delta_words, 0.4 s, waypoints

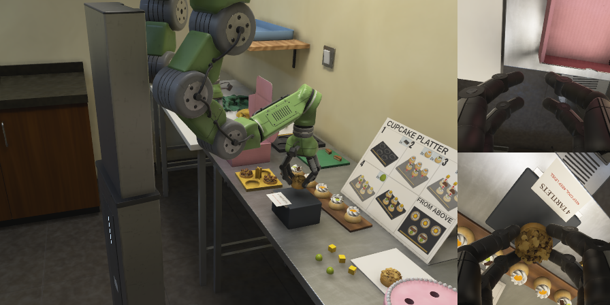R 225 598 1166, 1 100 0, -90 1 44, 29, tips 19 -23 146, 18 23 146, -18 25 146, -18 -23 146. L -60 579 1684, 0 100 0, 45 0 -90, 24, tips 18 20 147, 18 -20 147, -18 -20 147, -18 20 146. Base. Camera 724, 1 40 92, 100 -2 0

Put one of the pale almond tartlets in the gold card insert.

R left 89 down 19 away 128 cw 2 close 15t500507498i500488497m500490497r500514496 L right 0 tipaway 0 open 1t500500500i500500500m500500500r500500500 B500500500
